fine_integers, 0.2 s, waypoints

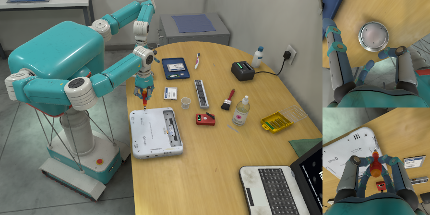R 478 20 879, 1 2 -100, 53 85 2, 17, tips 0 -16 121, 14 0 122, 0 14 122, -16 0 122. L 313 288 837, 0 0 -100, 58 -82 0, 17, tips 0 15 111, 93 0 111, 0 -15 112, -96 0 108. Base. Camera 921 -764 1674, -30 65 -69, 90 44 3
47824,1982,87907,8651,30183,319,1657,0,-1552,12148,1393,0,12205,0,1445,12204,-1623,0,12201,31263,28836,83736,-29935,-9474,47,1677,0,1502,11127,9326,0,11117,0,-1516,11156,-9640,0,10828,0,0,0

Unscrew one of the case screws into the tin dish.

47899,1969,87958,16017,26950,298,187,0,1337,9949,-2498,700,8610,500,-2506,8500,2276,800,8702,31306,28814,83779,-29937,-9479,42,1651,0,1500,11127,9645,0,10808,0,-1528,11135,-9653,0,10810,-5,3,-8
